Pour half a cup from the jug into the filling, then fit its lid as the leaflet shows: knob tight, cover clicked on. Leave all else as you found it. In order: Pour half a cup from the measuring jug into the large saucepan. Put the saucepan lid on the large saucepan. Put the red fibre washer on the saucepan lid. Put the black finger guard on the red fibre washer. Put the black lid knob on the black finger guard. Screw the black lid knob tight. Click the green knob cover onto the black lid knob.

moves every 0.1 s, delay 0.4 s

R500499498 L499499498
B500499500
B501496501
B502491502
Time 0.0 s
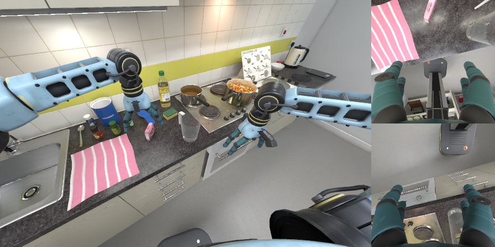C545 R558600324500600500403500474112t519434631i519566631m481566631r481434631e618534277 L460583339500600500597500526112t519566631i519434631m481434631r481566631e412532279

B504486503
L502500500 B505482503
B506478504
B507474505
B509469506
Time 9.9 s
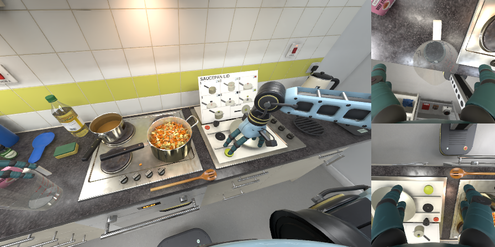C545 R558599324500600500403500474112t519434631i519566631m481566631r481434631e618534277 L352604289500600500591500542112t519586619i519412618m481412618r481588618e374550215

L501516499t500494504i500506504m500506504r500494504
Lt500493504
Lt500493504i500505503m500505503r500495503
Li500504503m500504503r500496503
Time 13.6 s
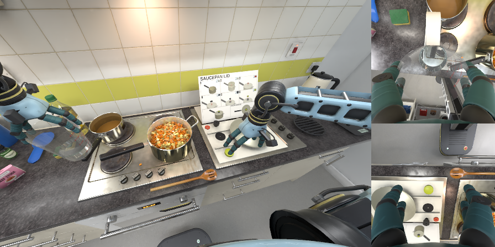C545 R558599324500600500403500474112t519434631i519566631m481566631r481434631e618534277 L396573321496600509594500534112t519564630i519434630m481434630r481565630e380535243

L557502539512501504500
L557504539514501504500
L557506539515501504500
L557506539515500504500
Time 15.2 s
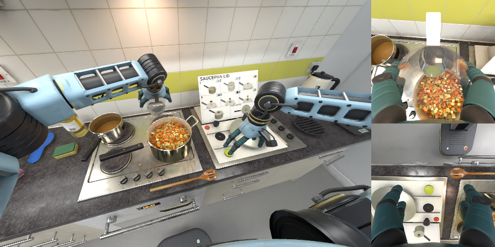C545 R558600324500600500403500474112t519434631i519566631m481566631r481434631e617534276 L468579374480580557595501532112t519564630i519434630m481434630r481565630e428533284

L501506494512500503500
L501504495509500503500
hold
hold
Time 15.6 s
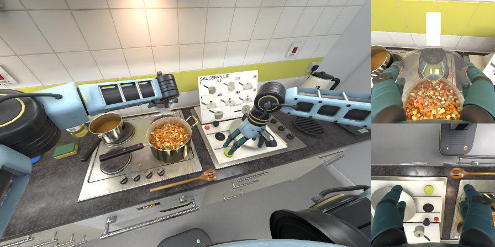C545 R558600324500600500403500474112t519434631i519566631m481566631r481434631e617534277 L474583376476565572595501531112t519564630i519434630m481434630r481566630e431534285

hold
hold
hold
hold
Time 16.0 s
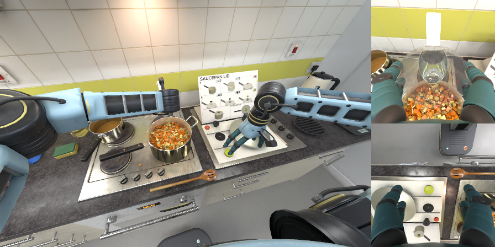C545 R558600324500600500403500474112t519434631i519566631m481566631r481434631e617534277 L474585375474556579595500531112t519564630i519434630m481434630r481566630e430534285

L498499498
hold
L497498497
hold
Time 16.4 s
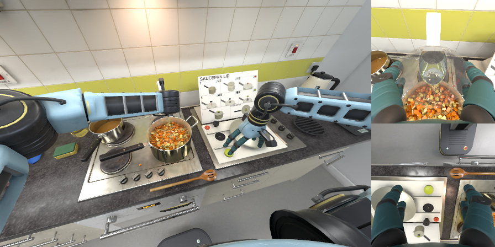C545 R558600324500600500403500474112t519434631i519566631m481566631r481434631e618534277 L474585375474556579595500531112t519564630i519434630m481434630r481566630e430534285

hold
Li501553502m501554502r501449502
hold
hold
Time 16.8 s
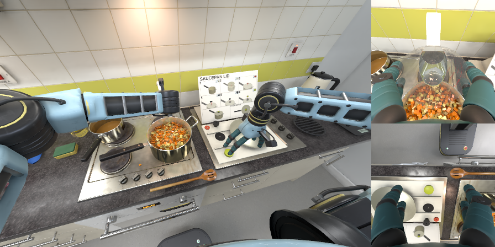C545 R558600324500600500403500474112t519434631i519566631m481566631r481434631e617534277 L474585375474556579595500531112t519564630i519434630m481434630r481566630e430534285

hold
hold
hold
hold
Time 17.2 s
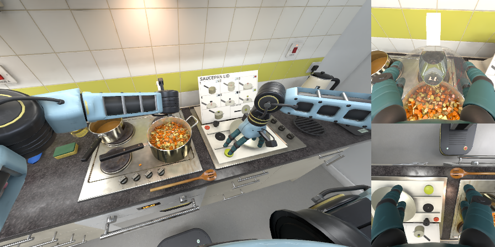C545 R558600324500600500403500474112t519434631i519566631m481566631r481434631e617534277 L474585375474556579595500531112t519565630i519435630m481434630r481566630e430534285

hold
hold
hold
L501500497505500501500
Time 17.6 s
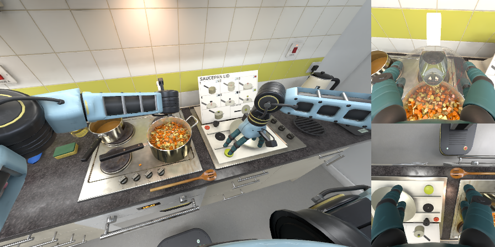C545 R558600324500600500403500474112t519434631i519566631m481566631r481434631e617534277 L474585375474556579595500531112t519565630i519435630m481435630r481566630e430534285

L501502495509500502500t499471505i501552502m501553502r501448503
L502504494513500503500
L502505493513500504500
L501505493512500504500
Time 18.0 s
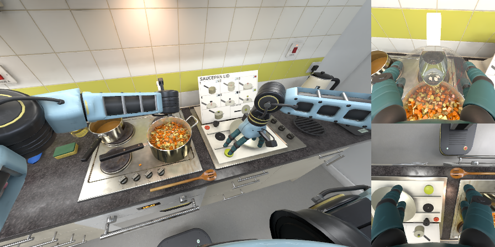C545 R558600324500600500403500474112t519434631i519566631m481566631r481434631e617534277 L474585375474556579595500531112t519565630i519435630m481435630r481566630e430534285

L501504494510500503500
L500503495508500502500
L501502495507500502500
L500502495507500503500
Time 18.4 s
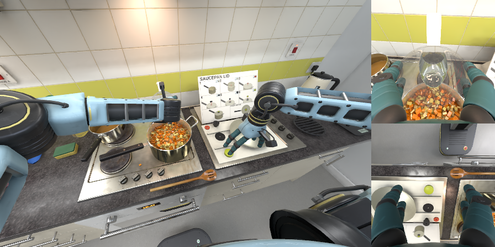C545 R558600324500600500403500474112t519434631i519566631m481566631r481434631e617534277 L474586374473546584595500531112t518565630i519435630m481435630r481566630e430534285

L501502495508500503500
L500502495508500503500
L500502494507500502500
L500502495506500501500
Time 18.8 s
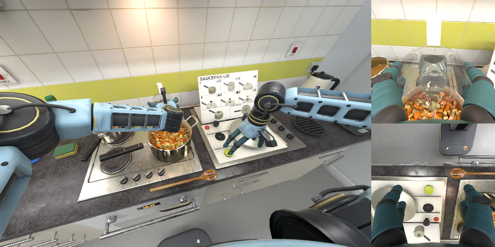C545 R558600324500600500403500474112t519434631i519566631m481566631r481434631e617534277 L474587373472538588595500531112t518565630i519435630m481435630r481566630e431536286

L500501496505499501500
hold
hold
L499499498
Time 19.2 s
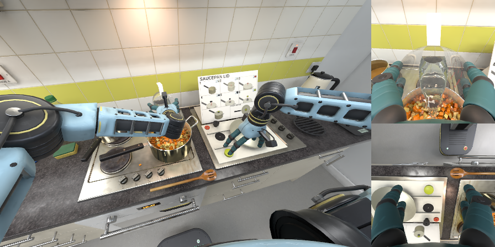C545 R558600324500600500403500474112t519434631i519566631m481566631r481434631e617534277 L475588372471530591595500531112t518565630i519435630m481435630r481566630e432537286

hold
hold
hold
hold
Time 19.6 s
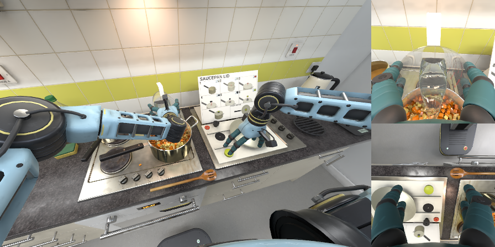C545 R558600324500600500403500474112t519434631i519566631m481566631r481434631e617534277 L475589372470526592595500531112t518565630i519435630m481435630r481566630e433538287

Li501552502m501553502r501447503
hold
hold
hold
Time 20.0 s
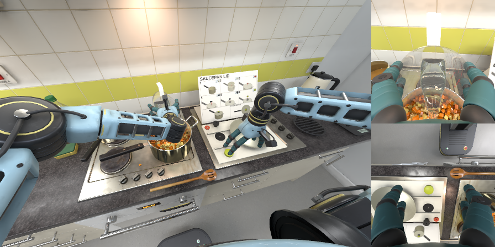C545 R558600324500600500403500474112t519434631i519566631m481566631r481434631e617534277 L475589372470526592595500531112t518565630i519435630m481435630r481566630e433538287

hold
hold
hold
hold
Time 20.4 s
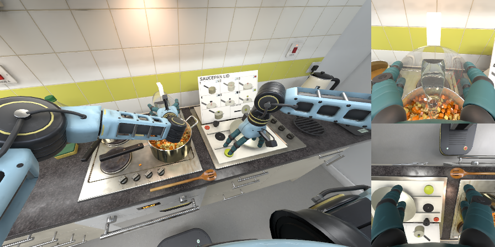C545 R558600324500600500403500474112t519434631i519566631m481566631r481434631e617534277 L475589372470526592595500531112t518565630i519435630m481435630r481566630e433538287

hold
hold
hold
hold
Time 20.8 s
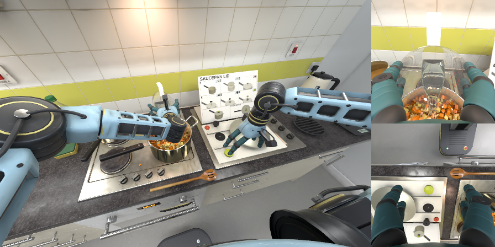C545 R558600324500600500403500474112t519434631i519566631m481566631r481434631e617534277 L475589372470526592595500531112t518565630i519435630m481435630r481566630e433538287

hold
hold
L499498499500500500500
L498496501495500499500
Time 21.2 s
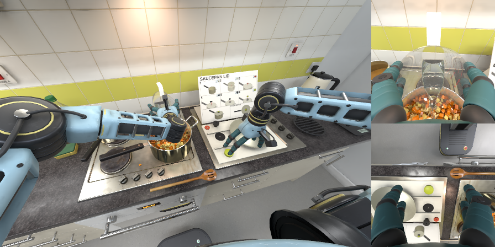C545 R558600324500600500403500474112t519434631i519566631m481566631r481434631e617534277 L475589372470526592595500531112t518565630i519435630m481435630r481566630e433538287

L497492504489500497500
L496490506485500495500
L497489506483500494500
L496488506482500493500t499472505i501552502m501553502r501446502
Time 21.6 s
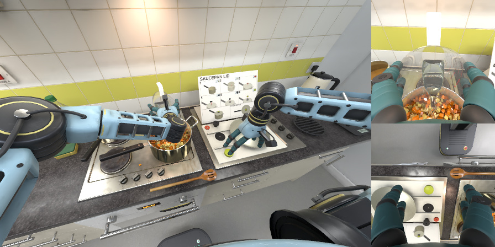C545 R558600324500600500403500474112t519434631i519566631m481566631r481434631e617534277 L475589372470526592595500531112t518565630i519435630m481435630r481566630e433538287

L497488505483501494500
L498491504488501495500
hold
hold
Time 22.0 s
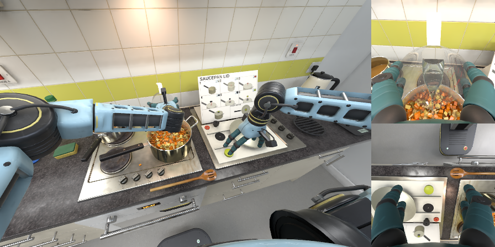C545 R558600324500600500403500474112t519434631i519566631m481566631r481434631e617534277 L474587374471540587595500532112t518565630i519435630m481435630r481566630e431536286

hold
hold
hold
hold
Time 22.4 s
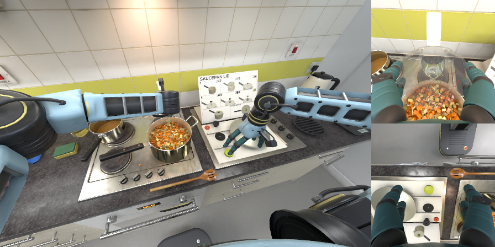C545 R558600324500600500403500474112t519434631i519566631m481566631r481434631e617534277 L474585376474555579595500531112t518565630i519435630m481435630r481566630e430534285

hold
hold
hold
hold
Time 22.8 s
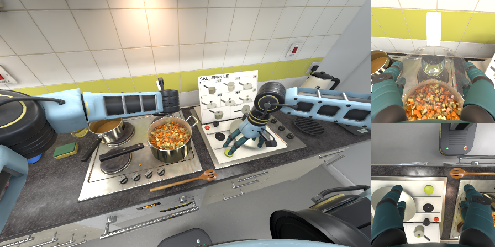C545 R558600324500600500403500474112t519434631i519566631m481566631r481434631e617534277 L474585376474556579595500531112t518565630i519435630m481435630r481566630e430534285

hold
hold
L499496499497500500500
L498494500494500498500
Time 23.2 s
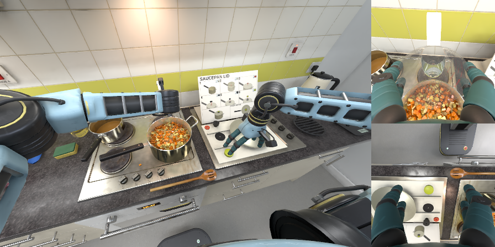C545 R558600324500600500403500474112t519434631i519566631m481566631r481434631e617534277 L474585376474556579595500531112t518565630i519435630m481435630r481566630e430534285

L496490500489500497500
L493487500486500495500
L488485497483500494500
L482484493481500494500
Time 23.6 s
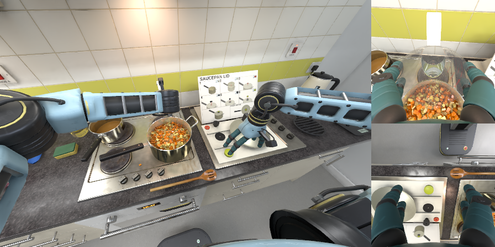C545 R558600324500600500403500474112t519434631i519566631m481566631r481434631e617534277 L474584376474556579595500531112t518565630i519435630m481435630r481566630e430534285

L470484482481500493500
L457485471481500494500
L446486461483500494500
L438487456483500494500
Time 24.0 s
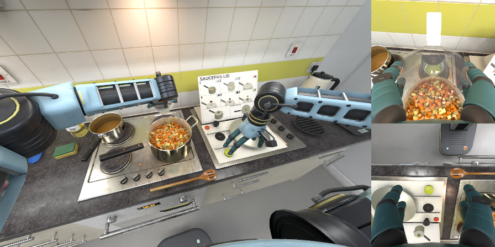C545 R558600324500600500403500474112t519434631i519566631m481566631r481434631e617534277 L472582376477568569595500531112t518565630i519435630m481435630r481566630e429533285

L435488453483500494500e447493470
L434489452483500495500
L435489452483500495500
L435489452483500495500
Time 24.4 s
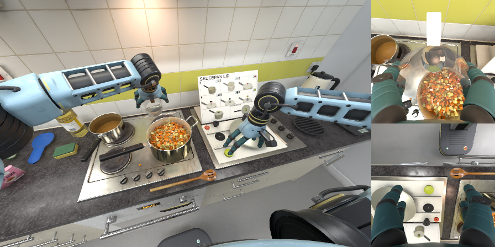C545 R558600324500600500403500474112t519434631i519566631m481566631r481434631e617534276 L461577368482583553595500531112t518565630i519435630m481435630r481566630e419531281

L435491452484499495500
L434493451485499495500t500472505r501445502
L434496451486499496500
L434499451487499496500
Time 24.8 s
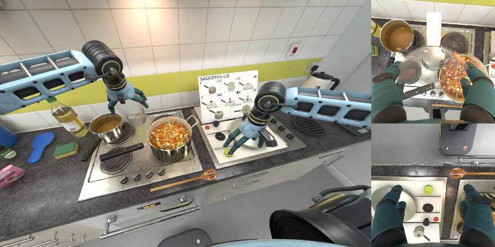C545 R558600324500600500403500474112t519434631i519566631m481566631r481434631e618534277 L440574354488592538595500531112t518565630i519435630m481435630r481566630e402529271

L434504451489498497500e473509460
L435507451491497498500
L435511451493497499500
L436513451494497499500
